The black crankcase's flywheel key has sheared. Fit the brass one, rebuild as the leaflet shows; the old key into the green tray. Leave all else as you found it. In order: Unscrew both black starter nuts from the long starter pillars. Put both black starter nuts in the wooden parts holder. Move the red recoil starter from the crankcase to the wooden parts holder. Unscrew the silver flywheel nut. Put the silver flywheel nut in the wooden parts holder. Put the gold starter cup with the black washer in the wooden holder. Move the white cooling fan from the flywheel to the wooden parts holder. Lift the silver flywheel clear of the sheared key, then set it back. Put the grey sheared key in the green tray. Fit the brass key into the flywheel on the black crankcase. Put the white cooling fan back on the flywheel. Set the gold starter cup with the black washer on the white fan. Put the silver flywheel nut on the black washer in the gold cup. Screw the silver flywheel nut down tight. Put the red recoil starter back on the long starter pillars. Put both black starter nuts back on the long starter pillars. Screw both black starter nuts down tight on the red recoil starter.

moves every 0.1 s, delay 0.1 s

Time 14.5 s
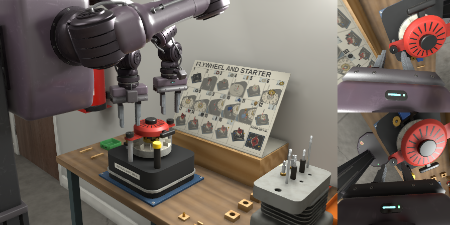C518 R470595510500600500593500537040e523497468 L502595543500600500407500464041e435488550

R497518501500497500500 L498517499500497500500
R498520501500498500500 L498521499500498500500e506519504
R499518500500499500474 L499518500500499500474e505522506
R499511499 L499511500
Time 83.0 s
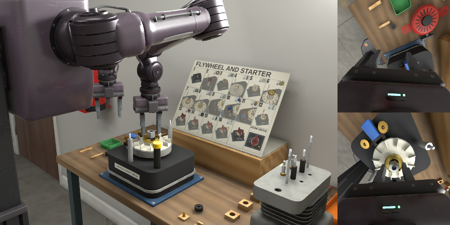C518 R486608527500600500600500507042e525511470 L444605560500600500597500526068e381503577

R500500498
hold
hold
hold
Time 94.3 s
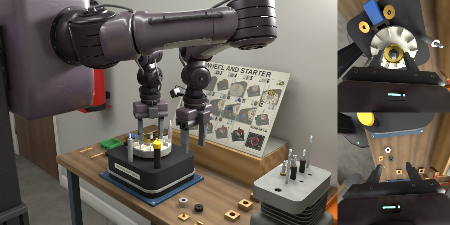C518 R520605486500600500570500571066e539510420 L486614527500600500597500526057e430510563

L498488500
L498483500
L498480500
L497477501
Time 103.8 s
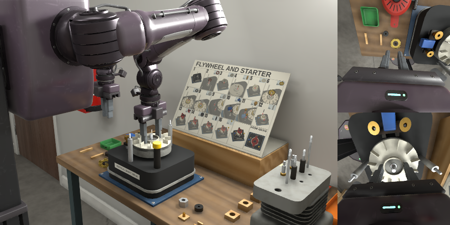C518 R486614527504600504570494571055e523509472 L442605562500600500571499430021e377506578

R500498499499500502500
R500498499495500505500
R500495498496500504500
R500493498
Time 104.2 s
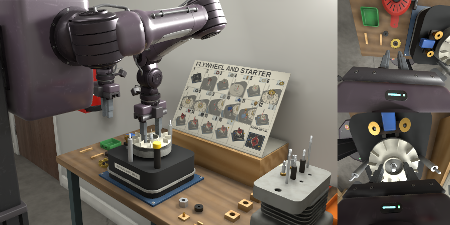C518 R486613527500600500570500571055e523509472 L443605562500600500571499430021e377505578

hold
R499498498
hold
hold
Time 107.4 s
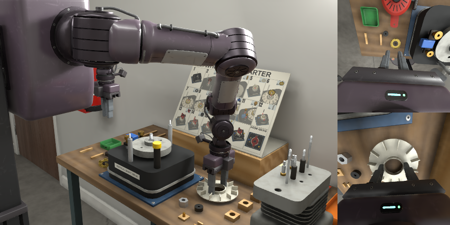C518 R541649500500600500570500571055e537528444 L443605562500600500571499430021e377505578

hold
R499500499
hold
R499500499500500500511
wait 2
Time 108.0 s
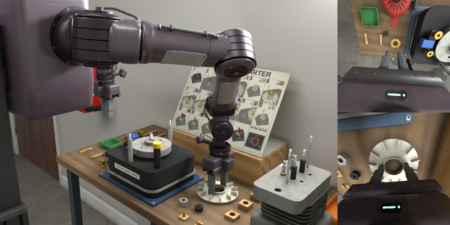C518 R541649500500600500570500571055e537529444 L443605562500600500571499430021e377505578

hold
hold
hold
R500498499
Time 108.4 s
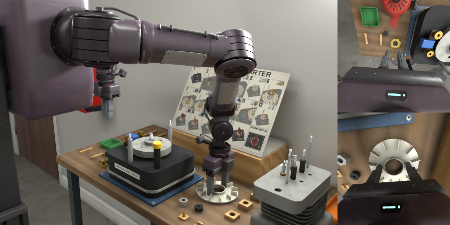C518 R541649500500600500570500571066e537529444 L443605562500600500571500430021e377505578

R500491499
R499482500
R496469501
R491458503500500500496e503477495
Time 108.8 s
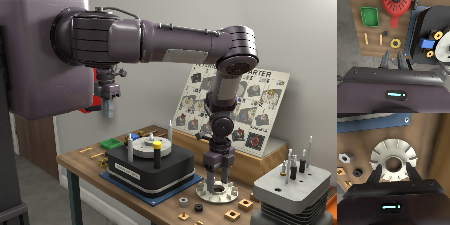C518 R541641500500600500570500571066e538524442 L443605562500600500571500430021e377505578

R479454509e501474500
R467457514
R459462518
R455466521
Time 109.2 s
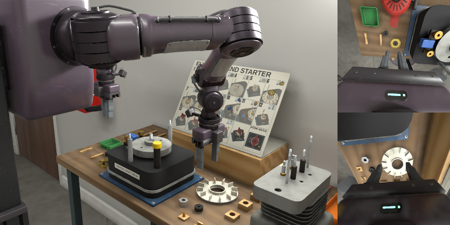C518 R528622506500600500570500571062e538515443 L443605561500600500571500430021e377505578

R452471522
R452474522e489491531
R451477522e486490534
R450479523
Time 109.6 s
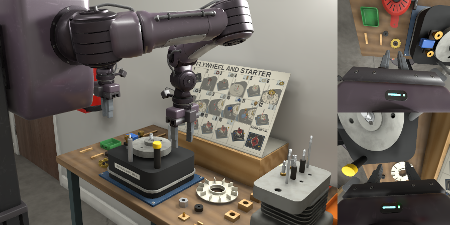C518 R507611516500600500570500571062e533510455 L443605562500600500571500430021e377505578

R451483522
R455487519e479492534
R468494514e481489527
R481500508e487494517
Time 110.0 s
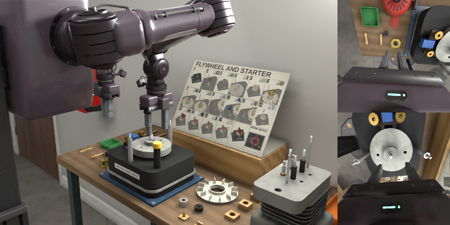C518 R488605525500600500570500571062e525507469 L442605562500600500571499430021e377505578

R492501502e494500508
hold
hold
hold
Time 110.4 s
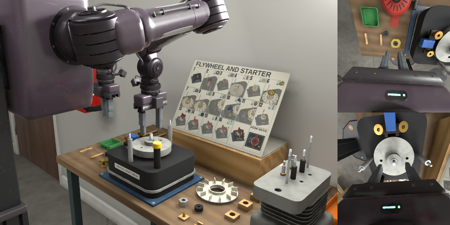C518 R486606526500600500570500571062e524506470 L443605562500600500571500430021e377505578

R499505499
R500511499
R501518499
R501522499
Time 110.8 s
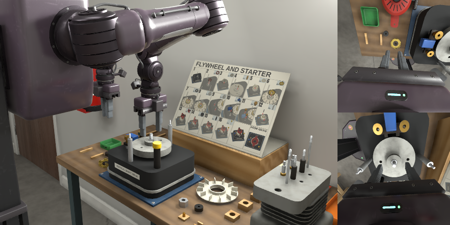C518 R486610526500600500570500571062e524509471 L442605562500600500571499430021e377505578

R500520498
R500513499
R500506499
hold
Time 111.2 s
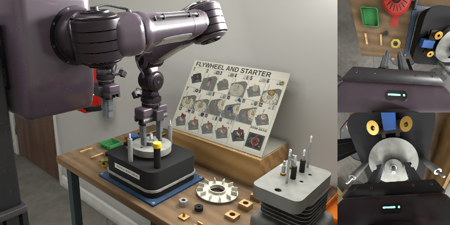C518 R486617527500600500570500571062e523513472 L443605562500600500571499430021e377505578

hold
R500499498500500500476
hold
hold
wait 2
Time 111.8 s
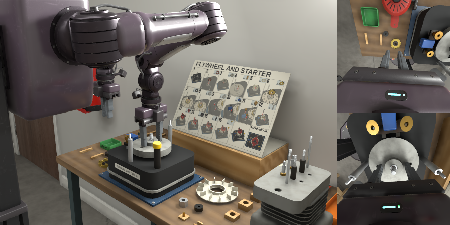C518 R486617526500600500570500571048e523513472 L443605562500600500571499430021e377505578

hold
hold
hold
R500494499
R500487499
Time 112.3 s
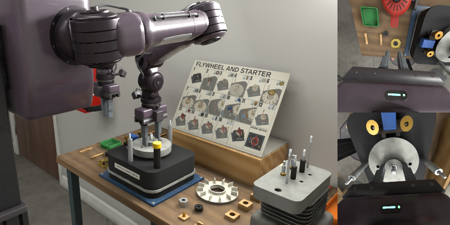C518 R486617526500600500570501571047e523513472 L443605562500600500571499430021e377505578

R500478499
R499473499
R499469499e500482496
R500470499e499483497 L500499498
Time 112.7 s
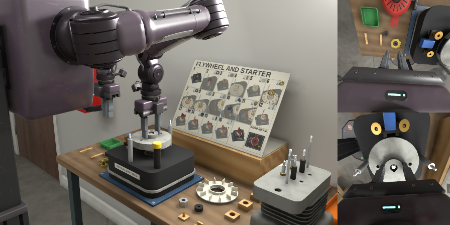C518 R486607526500600500570501571047e524508470 L443605562500600500571499430021e377505578

R500472499e499485497 L505499494
R501474497e498481496 L511498488501500501500
R506473492e500476490 L521497479
R513473483e506478480 L531496471
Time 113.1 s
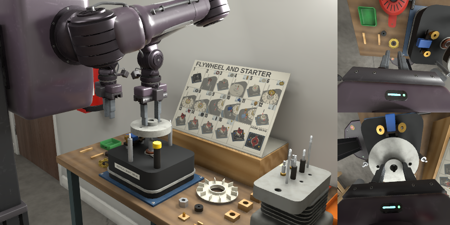C518 R487596525500600499570501572047e524499467 L448604557500600500571500430021e385504578

R524475470e514483467 L537496465
R532478460e519488455 L540496462
R536483455e519493449 L541496461
R537488453e516497445 L540497461
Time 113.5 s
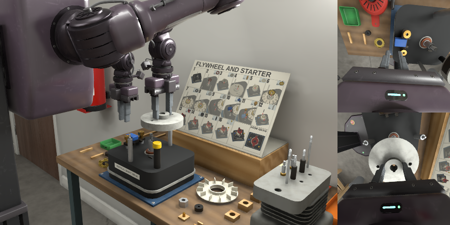C518 R500588510499600500570500571047e532493448 L465603542499600501571501430021e407504574

R537493453e512501444 L540498463500499499500
R535498455e508505446 L539499464
R530504461e505508455 L536501466
R523508470e503510467 L531502470e536502474
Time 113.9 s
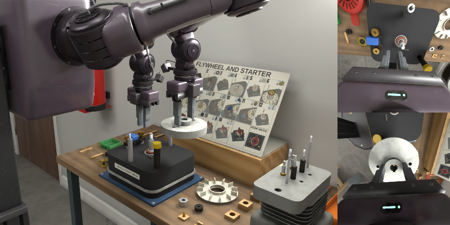C518 R516588490499600500570500571047e536495423 L483603526499600501572501430021e427505564

R514509482e501508483 L521504479e526497478
R505508493e501505495 L511505489e515498486
R499503499e501503500 L503503497
Re500501502
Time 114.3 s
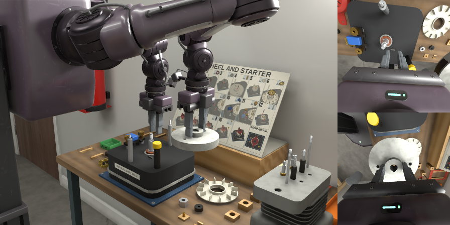C518 R521593485499600500570500571047e537498418 L490605519499600501572501430021e435505558

hold
hold
hold
hold
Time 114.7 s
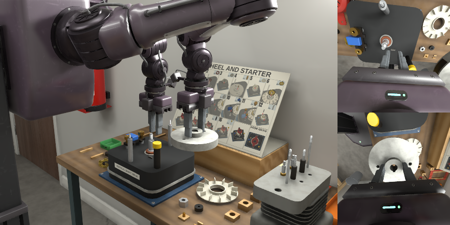C518 R520593485500600500570501571047e537498418 L490605519500600500572500430021e435505558

R498496501 L498499501
L497499502
R497496501
hold
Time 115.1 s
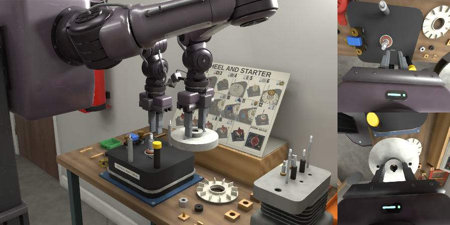C518 R520593486500600500570500571047e537498419 L490605520500600500572500430021e434505558

hold
hold
L496498497500493500500
L493499495499484500500
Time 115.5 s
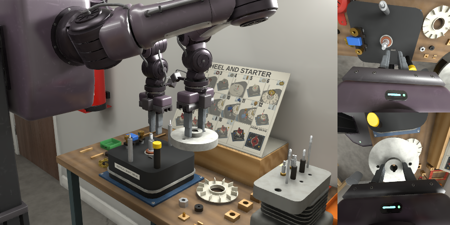C518 R520593486500600500570500571047e537498419 L490605519500600500575501433021e434505558

L491505493499472500500
L490512492500460500500
L491517493501452500500e503516500
L493520495500448500500e503513499
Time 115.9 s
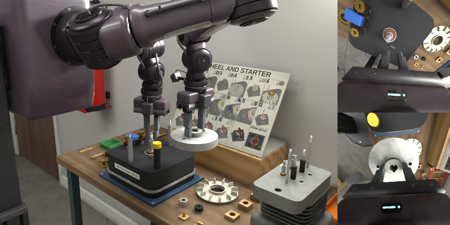C518 R520593486500600500570500571047e537498419 L486610516500600500599500484021e434511559

L496522496500447500500e502520501
L497522498500448500500e501524500
L497520499500454500500
L498517500500463499500
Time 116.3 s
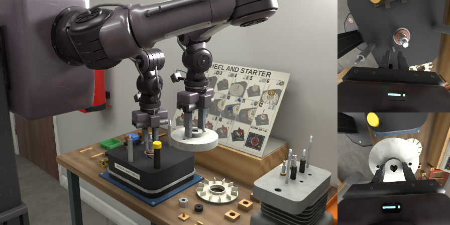C518 R520593486500600500570501571047e537498419 L485619515499600499582501557021e434521560

L498516500500479499500
L498515499500493500480
L498509499
hold
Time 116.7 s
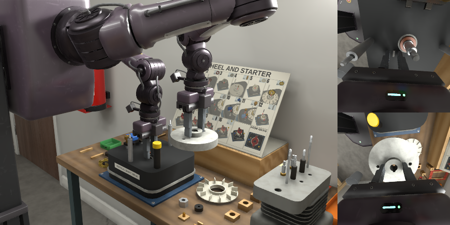C518 R520593486500600500570500571047e537498419 L485626515500600499570501572021e434526559

hold
hold
hold
hold
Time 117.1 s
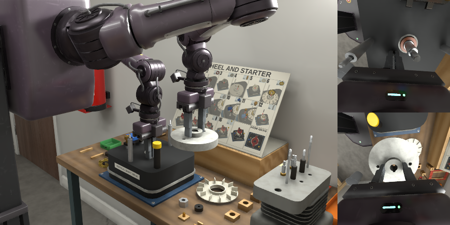C518 R520593486500600500570500571047e537498419 L485626515500600499570501571005e434526559

hold
L499491500
L498481500
L497466502e499473504
R497496500 L495453506e497454502
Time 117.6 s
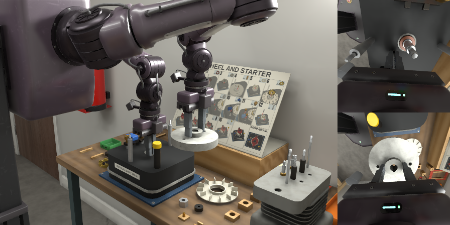C518 R520593486500600500570501571047e537498419 L485620515500600499570501571005e434520560

R495495503 L489449515e486448507
R491495508 L483453525e475451511
R484495517 L476467538e465466516
R478495525500500499500 L470483547e458483521
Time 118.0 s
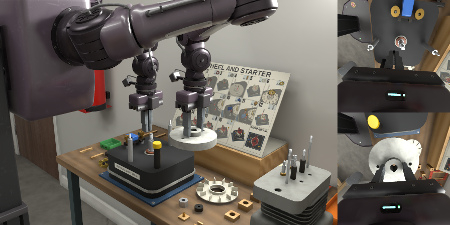C518 R518592488500600500570500571047e537497424 L481599524500600500570500571005e423499566

R471496533 L468500551e458497521
R466496539 L469511552
R465497540 L470519550
R465499540e485500551 L471523547
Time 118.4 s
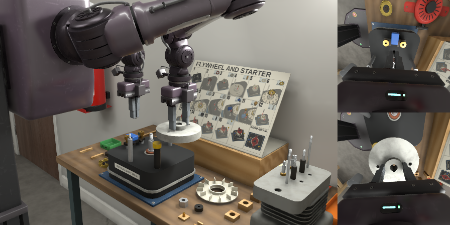C518 R505592504500600499570500571047e534496445 L467601546500600499570501571005e403500574

R464501539e481502551 L472526545
R466504538501500500500e479505547 L472528544
R472507532e481507538 L473531543
R480510523e484509529 L474532543e478524506
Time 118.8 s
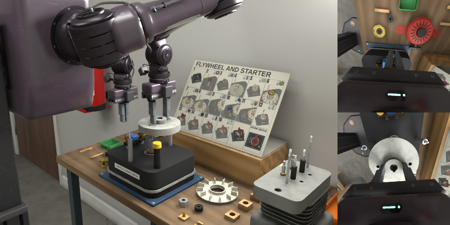C518 R490595521500600500570500571047e525498465 L455613567500600499570501571005e391506578

R489510512e491509518 L475533542e479528503
R496507503e496506508 L475534540e484527501
R500502498e498502503 L477533537e489524501
L479530533
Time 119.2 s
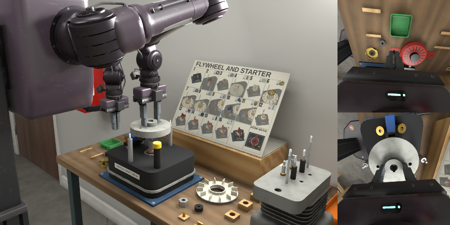C518 R486600527500600500570500571047e523501470 L444629586500600499570501571005e382518579

R500496498 L485522524
L491514515
L496506506
L498501500
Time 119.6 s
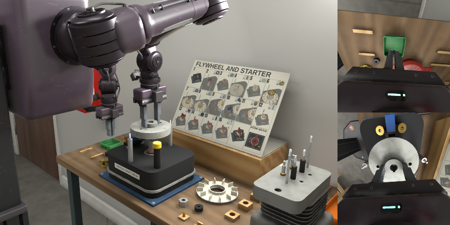C518 R486600527500600500570500571047e523501470 L438638596500600499570501571005e382522579

hold
hold
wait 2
L501498498
R501496498
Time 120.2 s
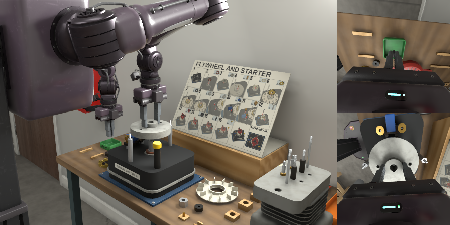C518 R486600527500600500570500571047e523501470 L438638596500600499570501571005e382522579

hold
hold
hold
R499498498500501500500 L499505498501500500500
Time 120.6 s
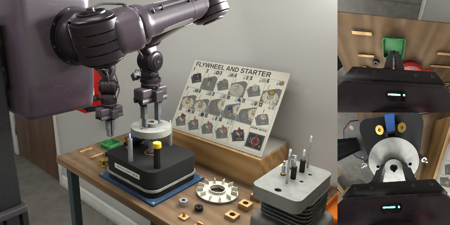C518 R486600526500600500570500571047e523501469 L438638596500600499570501571005e382522579

R499500498 L499512498
R500506498 L499519498
R500511499 L499523499
R500516498 L500519499
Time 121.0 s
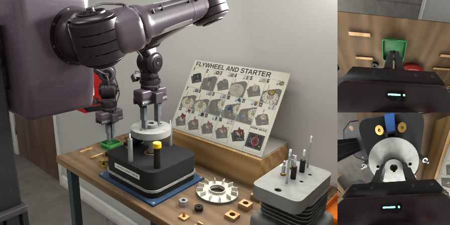C518 R486603526500600500571500571047e523503470 L438645596500600500570500571005e385526579

R500518498 L500511498
R499520498 L499504498
R500519498
R500515498
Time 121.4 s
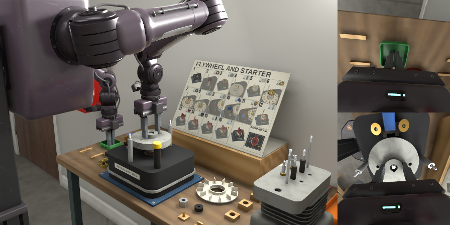C518 R486613526500600500571500571047e523509472 L438650596500600500570500571005e386528579

R499509498e498506504
R499503499e498503503
Re498500502
hold
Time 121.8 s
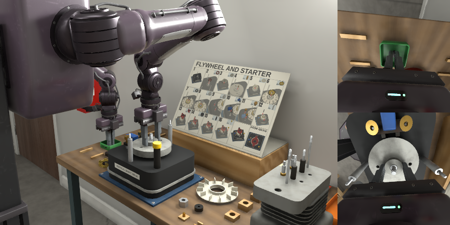C518 R486617526500600500571500571047e522511473 L438650596500600500570500571005e386528578

hold
hold
hold
R500497499
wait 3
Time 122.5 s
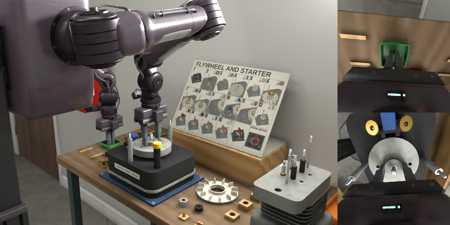C518 R486617526500600500571500571047e522510473 L438650596500600500570500571005e386528579

R500496498
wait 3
R500499499500500500515 L500499499500500500510
L500499499500500500509
hold
hold
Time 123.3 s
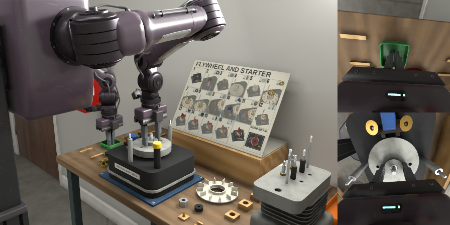C518 R486617527500600500571500571060e522510473 L438650596500600500570500571013e386528578

R500499498 L500497499
R500494498 L500489498
R500484497 L500480498
R500469495 L499472496
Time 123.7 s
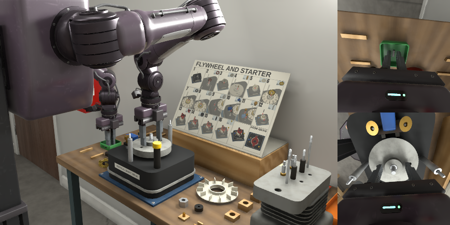C518 R486615527500600500571500571062e523509472 L438647596500600500570500571014e384526579

R502459490500501500460 L500468490500500500540
R508460479 L501475472500500500540
R514468466e516479466 L502486455500500500540e490502499
R519481455e519486458 L503496444500501500540
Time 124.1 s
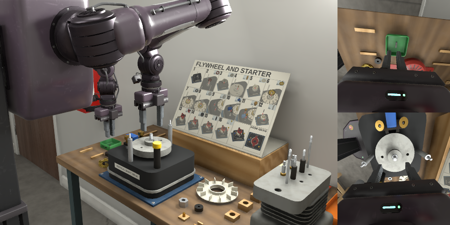C518 R488599520500600500571500570062e528499461 L438636588500600500570500571022e378523579

R522495448e520495453 L503503439500501500539
R522507447500499500500e518503452 L504507440
R522515449e515508452 L503508447
R521521451 L501506462
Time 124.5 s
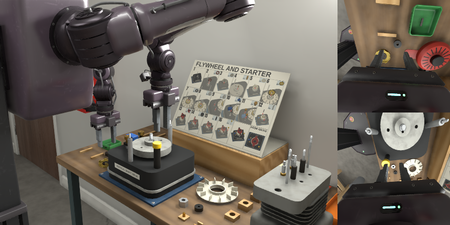C518 R498598498500600501571499571022e536499439 L440637562500600500571500571054e381527579

R519525453 L500504477
R517530455499500500500 L500502489
R517534459e503529458
R515539463e500537459
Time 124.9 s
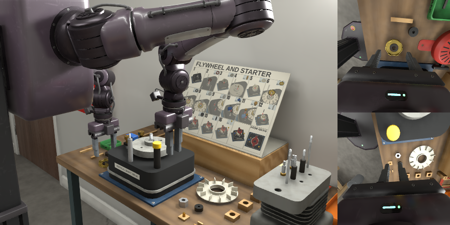C518 R507610478500600500571500571022e539509418 L440639553500600500571500571068e383528579

R513543467e497537463
R510544474e495531476
R507542482
R503531491
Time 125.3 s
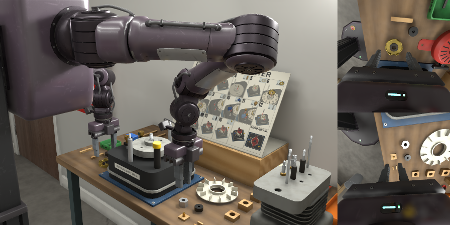C518 R512630465500600500571500571022e537523407 L440639553500600500571500571068e383528579

R501518498e499513500
R499508500
hold
hold
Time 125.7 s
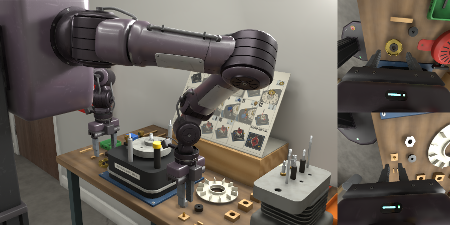C518 R513637464500600500571500571022e537526406 L440639554500600500571500571068e383528579

hold
hold
hold
R499499501 L499500500
L499500501
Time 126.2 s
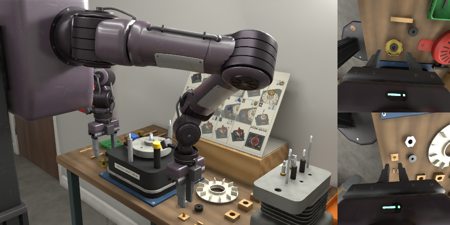C518 R513637464500600500571500571022e537526407 L440639554500600500571500571068e383528579

hold
hold
R499500500
R499504500500499500500
R500510501
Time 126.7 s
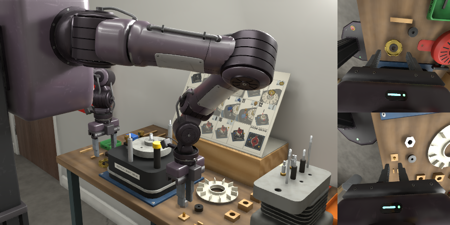C518 R513637464500600500571500571022e537527407 L440639554500600500571500571068e383528579

R500518501
R500523501
R500519500501499500500
R500513500
